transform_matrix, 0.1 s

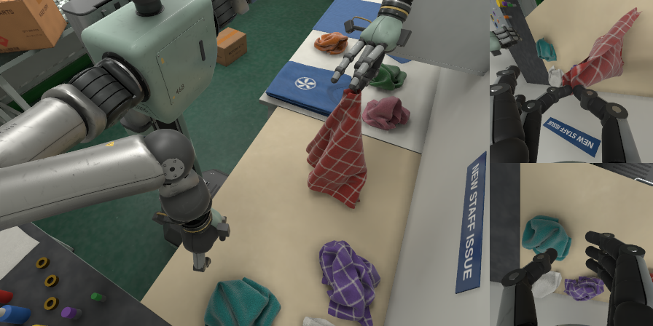R 403 -348 1004, 1 -1 -100, -34 94 -1, 40, tips 0 -30 145, 23 28 147, 0 28 147, -23 29 147. L 558 115 1181, -7 -59 -81, 36 74 -57, 0, tips 0 11 144, 23 -77 145, 0 -6 144, -23 -77 145. Base. Camera 590 -463 1592, -32 49 -81, 87 49 -4
right matrix: -0.941 -0.339 0.015 0.403 -0.339 0.941 -0.010 -0.348 -0.011 -0.015 -1.000 1.004; gripper: 0.040; thumb: 0.000 -0.030 0.145; index: 0.023 0.028 0.147; middle: 0.000 0.028 0.147; ring: -0.023 0.029 0.147
left matrix: -0.931 0.360 -0.067 0.558 0.329 0.740 -0.587 0.115 -0.162 -0.568 -0.807 1.181; gripper: 0.000; thumb: 0.000 0.011 0.144; index: 0.023 -0.077 0.145; middle: 0.000 -0.006 0.144; ring: -0.023 -0.077 0.145
base: 0.000 0.000 0.000

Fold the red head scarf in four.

right matrix: -0.941 -0.339 0.015 0.403 -0.339 0.941 -0.012 -0.348 -0.010 -0.016 -1.000 1.004; middle: 0.000 0.029 0.147; ring: -0.023 0.028 0.147
left matrix: -0.969 0.249 -0.002 0.548 0.187 0.721 -0.667 0.112 -0.165 -0.646 -0.745 1.206; thumb: 0.000 0.002 0.140; index: 0.023 -0.077 0.146; middle: 0.000 0.005 0.139
